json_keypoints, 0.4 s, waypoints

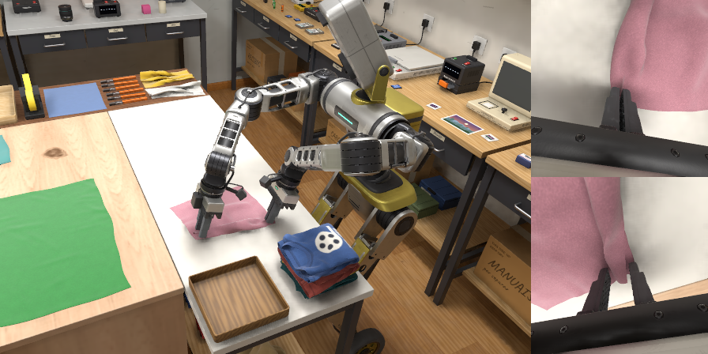R 590 40 881, 28 6 -96, 8 99 8, 27. L 386 68 876, 35 -2 -94, -8 -100 -1, 3. Base. Camera 905 961 1767, -39 -71 -58, -89 45 5
{"right": {"points": [556.2, 33.2, 996.2, 588.0, 16.8, 879.3, 591.9, 63.4, 883.2]}, "left": {"points": [344.6, 70.7, 988.8, 385.2, 56.8, 876.2, 387.1, 79.5, 876.3]}, "base": [0.0, 0.0, 0.000]}

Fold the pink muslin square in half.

{"right": {"points": [556.5, 33.1, 996.0, 588.2, 16.7, 879.1, 592.1, 63.4, 883.0]}, "left": {"points": [345.6, 68.9, 985.2, 385.2, 55.2, 872.3, 386.9, 75.2, 872.3]}}
